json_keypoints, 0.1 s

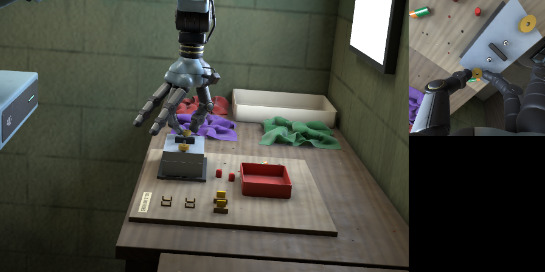R 514 405 909, 1 1 -100, -82 -57 -1, 21, tips 0 -23 175, 30 119 162, 0 22 178, -30 126 155. Camera 444 -1261 1326, 7 96 -26, 100 -5 7
{"arm": {"points": [513.6, 403.7, 1029.4, 531.4, 416.4, 909.7, 497.5, 392.7, 909.2], "thumb": [0.0, -22.6, 175.0], "index": [30.3, 118.7, 162.2], "middle": [0.0, 22.1, 177.9], "ring": [-30.3, 126.0, 155.5]}}

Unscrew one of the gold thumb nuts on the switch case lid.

{"arm": {"points": [513.5, 405.0, 1031.0, 535.1, 409.4, 911.1, 492.7, 401.8, 910.9], "thumb": [0.0, -24.7, 175.1], "index": [30.3, 118.2, 162.2], "middle": [0.0, 23.0, 177.4], "ring": [-30.3, 125.8, 155.6]}}
